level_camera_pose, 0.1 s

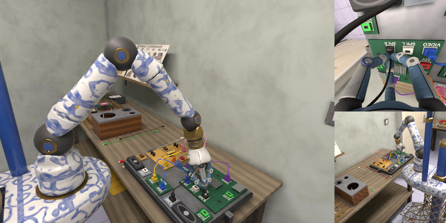R 151 490 585, 23 95 -21, 0 22 98, 1, tips 0 -9 147, 9 5 147, -7 3 146. Base. Camera 588, 1 33 95, 100 -2 0
R538622396523595479500522598001t500500500i500500500m500500500 B500500500

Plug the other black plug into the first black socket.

R538623396520596483501517598000t500501499i498499499m502500500
